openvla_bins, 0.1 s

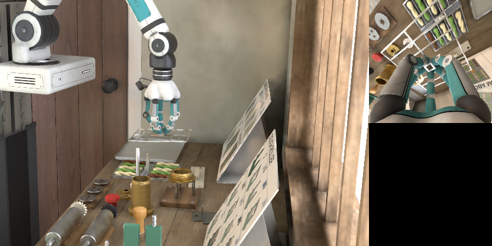R -68 15 1769, -2 97 23, 99 4 -10, 16, tips 0 -17 148, 15 -5 147, 9 13 146, -9 13 147, -16 -5 146. Base. Camera 1423, 2 -97 -24

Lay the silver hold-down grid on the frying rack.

119 128 144 128 128 128 2 128 128 128 128 128 128 128 128 128 128 128 128 128 128 128 128 128 128
